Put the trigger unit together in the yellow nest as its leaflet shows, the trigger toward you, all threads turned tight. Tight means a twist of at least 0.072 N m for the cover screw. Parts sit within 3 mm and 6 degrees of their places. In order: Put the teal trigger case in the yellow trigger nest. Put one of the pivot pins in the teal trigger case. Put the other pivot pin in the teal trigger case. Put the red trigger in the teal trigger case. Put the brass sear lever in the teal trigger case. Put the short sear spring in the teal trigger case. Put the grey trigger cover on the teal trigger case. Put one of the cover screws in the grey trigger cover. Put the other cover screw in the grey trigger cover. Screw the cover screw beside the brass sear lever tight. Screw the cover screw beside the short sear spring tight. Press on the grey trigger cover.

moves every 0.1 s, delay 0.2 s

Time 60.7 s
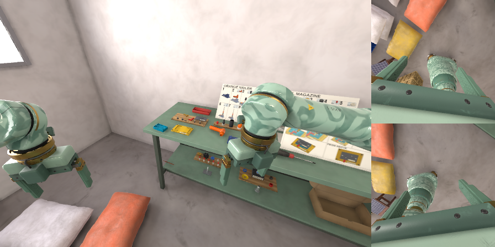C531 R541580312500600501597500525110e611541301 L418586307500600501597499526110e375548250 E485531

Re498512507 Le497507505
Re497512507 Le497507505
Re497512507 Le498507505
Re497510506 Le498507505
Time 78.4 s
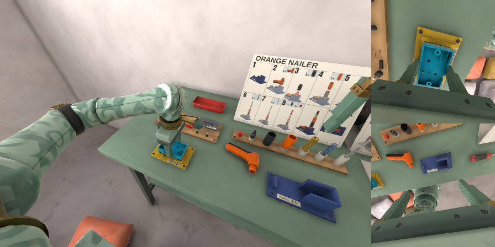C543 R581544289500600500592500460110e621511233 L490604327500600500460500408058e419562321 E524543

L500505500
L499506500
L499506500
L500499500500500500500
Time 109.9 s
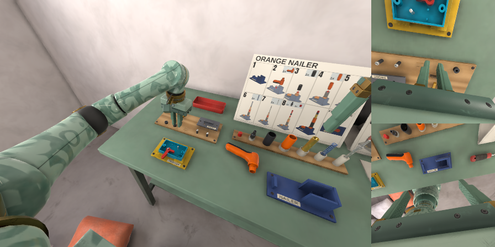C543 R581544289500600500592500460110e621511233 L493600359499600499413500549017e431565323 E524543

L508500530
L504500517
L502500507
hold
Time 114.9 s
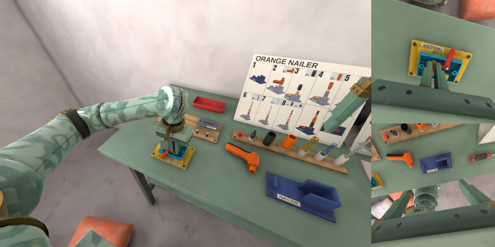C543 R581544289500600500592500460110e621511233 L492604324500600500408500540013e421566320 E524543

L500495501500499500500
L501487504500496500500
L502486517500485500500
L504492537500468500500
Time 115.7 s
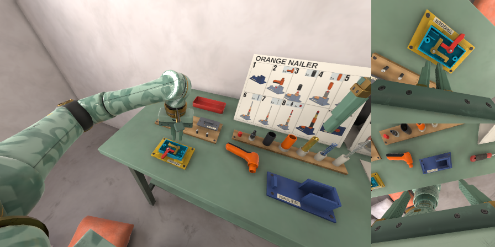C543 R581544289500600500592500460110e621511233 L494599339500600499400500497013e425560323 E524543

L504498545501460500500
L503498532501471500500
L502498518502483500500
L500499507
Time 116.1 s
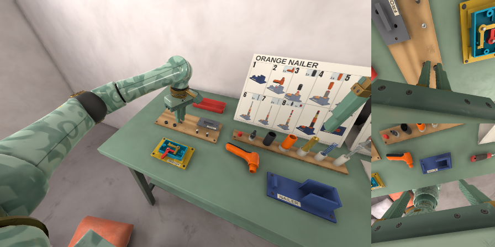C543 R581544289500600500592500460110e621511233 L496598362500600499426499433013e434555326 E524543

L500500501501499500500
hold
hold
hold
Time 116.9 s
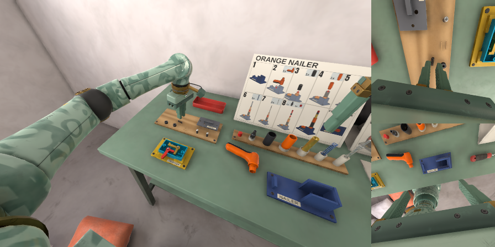C543 R581544289500600500592500460110e621511233 L497598367500600500437500422016e437554327 E524543

L497516501500495499500
L498514501500496499500
L499511500
L499506500
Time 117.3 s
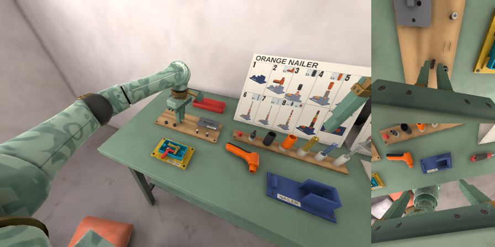C543 R581544289500600500592500460110e621511233 L496605368501600500444500417017e437557326 E524543

hold
hold
L500499499
L500499499501500500490
hold
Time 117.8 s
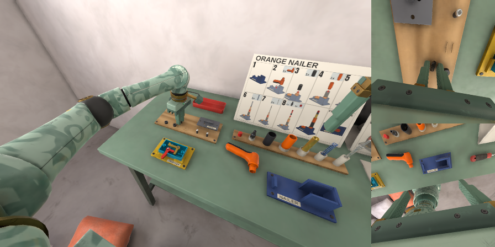C543 R581544289500600500592500460110e621511233 L495608368501600500445500417017e436559325 E524543

hold
hold
L500498500500500500497
L500491499500500500505
L500483496
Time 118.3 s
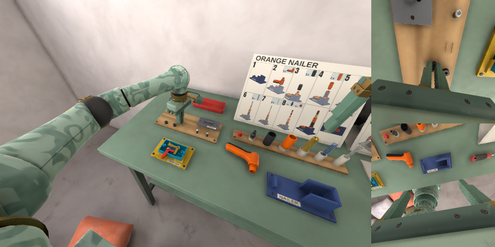C543 R581544289500600500592500460110e621511233 L495607368501600500445501417008e436559325 E524543

L500481482500498501500
L500484466500496501500
L500491454499496500500
L500497447499495500500
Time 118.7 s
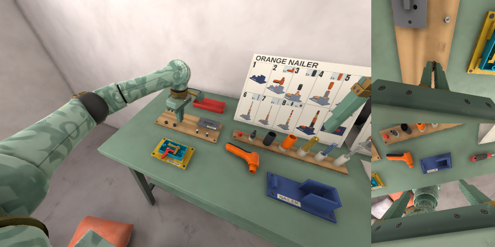C543 R581544289500600500592500460110e621511233 L496601362500600501447501415008e434556326 E524543

L500499444499494500500
L500499444498494500500
L500500447498495500500e493499498
L500500453499496501500
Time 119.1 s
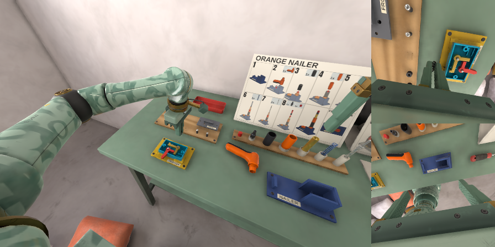C543 R581544289500600500592500460110e621511233 L495599340501600502454502411008e425554325 E524543

L500502464499497501500
L500503477499498500500
L500502489
hold
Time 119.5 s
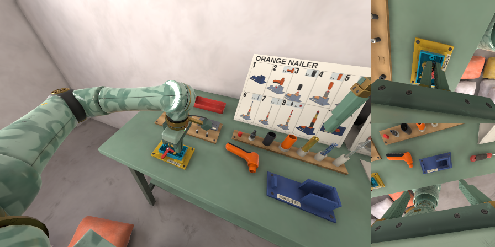C543 R581544289500600500592500460110e621511233 L495600322500600501459501409008e423553324 E524543

hold
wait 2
L500501500
L500503500
L500504499
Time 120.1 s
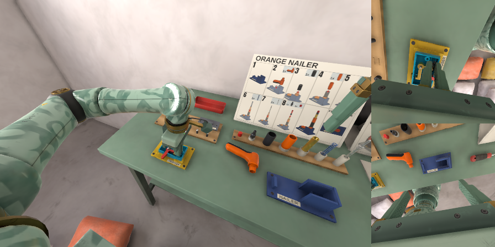C543 R581544289500600500592500460110e621511233 L495601320500600500459500409008e423553324 E524543

L500504499
L500504500
L500503500
hold
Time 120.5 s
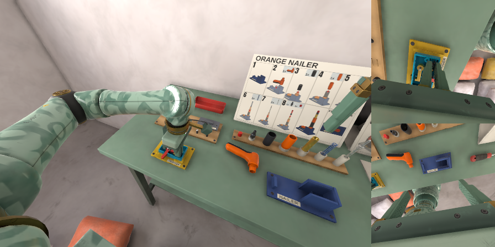C543 R581544289500600500592500460110e621511233 L495602320500600500459500409008e423554324 E524543

L500500499
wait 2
L500499500500500500510
L500499500500500500505
hold
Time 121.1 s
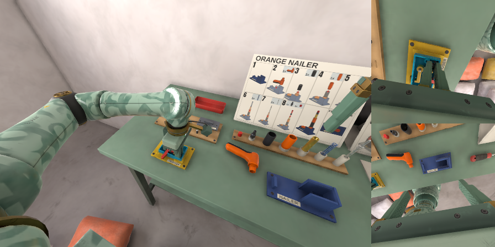C543 R581544289500600500592500460110e621511233 L495603320500600500459500409008e423555324 E524543

hold
L501496500
L502489503
L510487513
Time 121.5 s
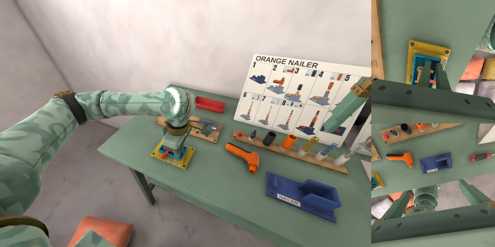C543 R581544289500600500592500460110e621511233 L496603321500600500459500409013e423555324 E524543

L522492528
L530497539
L533498545e537504504
L534497546e541504502
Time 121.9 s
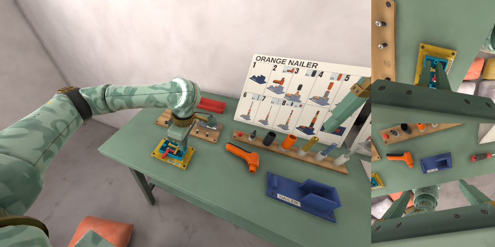C543 R581544289500600500592500460110e621511233 L501599327500600500459500409013e429552326 E524543

L534497545e544502500
L534498545
L532498543
L526498535
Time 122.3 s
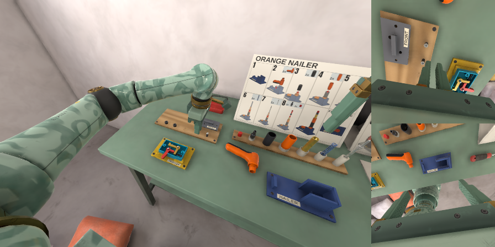C543 R581544289500600500592500460110e621511233 L516599347499600499459499409013e447553327 E524543

L518498524
L510498514
L504499506
hold
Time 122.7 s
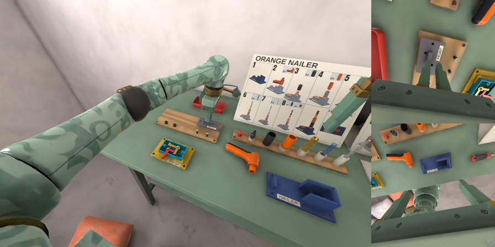C543 R581544289500600500592500460110e621511233 L527598362499600499459499409013e467551324 E524543

hold
hold
L499507499500500500505
L499514498
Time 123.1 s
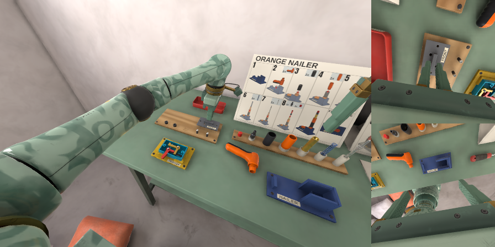C543 R581544289500600500592500460110e621511233 L528598364500600500459500409013e469550323 E524543

L499515499
L499512499
L500507499
hold
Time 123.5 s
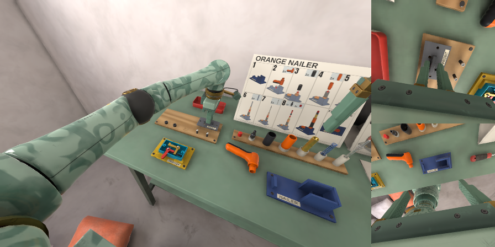C543 R581544289500600500592500460110e621511233 L528603364500600500459500409018e468553323 E524543

hold
hold
L499499499500500499489
hold
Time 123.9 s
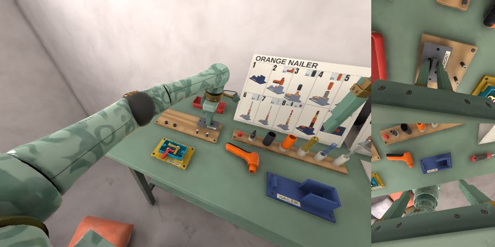C543 R581544289500600500592500460110e621511233 L528605364500600500459500409018e468554323 E524543

hold
hold
L500495499500500500497
L499486499
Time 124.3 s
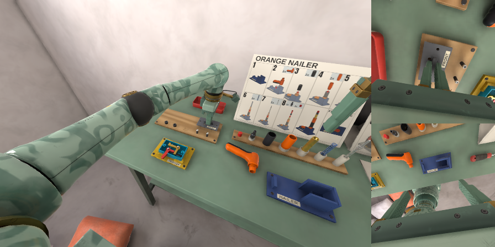C543 R581544289500600500592500460110e621511233 L528605364500600500459500409008e468554323 E524543

L490483492
L476488477
L464495466
L459499462
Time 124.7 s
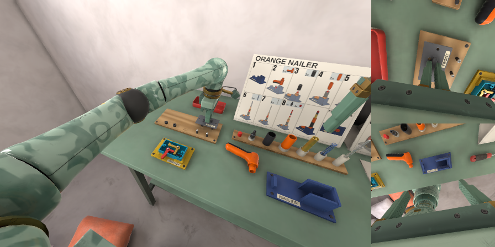C543 R581544289500600500592500460110e620511233 L525599361501600500459501409008e464553324 E524543

L458501460499500501500
L458501459
L459500460
L461500462
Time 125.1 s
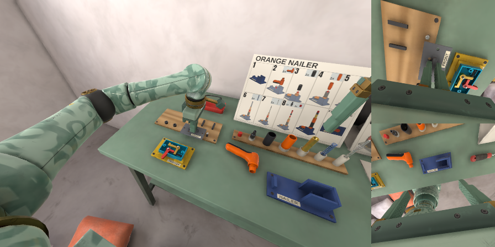C543 R581544289500600500592500460110e621511233 L507599344501600501459502409008e440555327 E524543

L468501468
L477501477
L487500487
L495500494
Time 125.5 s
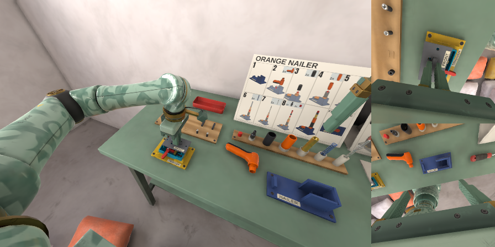C543 R581544289500600500592500460110e621511233 L492599330501600501459501409008e421553324 E524543

hold
hold
hold
L500501499
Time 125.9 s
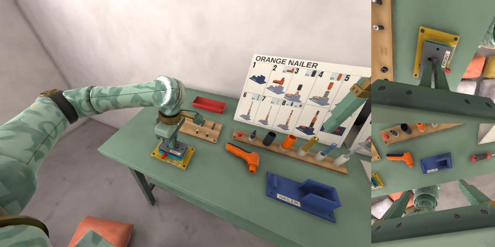C543 R581544289500600500592500460110e621511233 L490599327500600500459500409008e418553323 E524543

L500502499
L500504500
L500505500
L500505499
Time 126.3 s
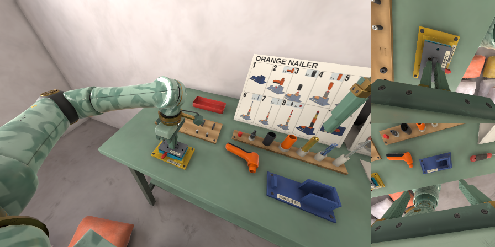C543 R581544289500600500592500460110e621511233 L490600327500600500459500409008e418553323 E524543

L500504499
hold
hold
L500501500501500500510
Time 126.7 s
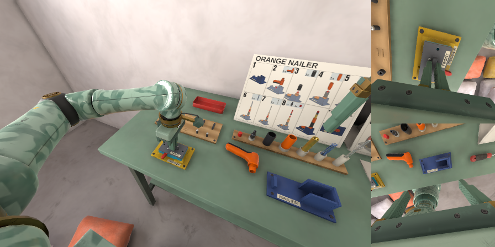C543 R581544289500600500592500460110e621511233 L490602327500600500459500409008e418555322 E524543

hold
L500500499500500500500
L500499499
L500498500
L502492501500498500500
